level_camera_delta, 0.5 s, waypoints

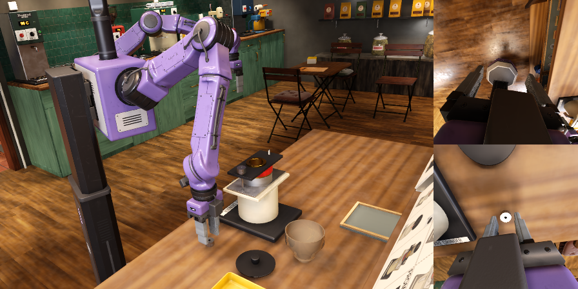R -71 597 817, 0 100 0, -62 0 -78, 37. L 43 380 1590, 0 100 0, 52 0 -85, 94. Base. Camera 633, -3 38 93, 100 8 0

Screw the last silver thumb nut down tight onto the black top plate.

R501521499500500500500 L500500500
